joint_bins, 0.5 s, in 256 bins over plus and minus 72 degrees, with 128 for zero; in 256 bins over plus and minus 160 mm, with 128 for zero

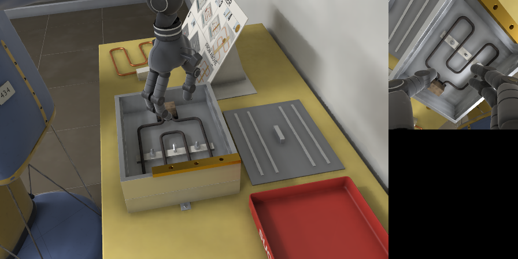R joints 141 29 -119 115 -71 38 -63, 643 -120 1002, 0 -1 -100, -59 -81 1, 65, tips 0 -44 177, 15 43 178, -15 43 178. Torso joints 444. Camera 795 -886 1580, -11 75 -65, 99 10 -5

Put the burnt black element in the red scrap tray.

121 118 142 132 129 126 204 110 128 128 128 128 128 128 128 128 128 128
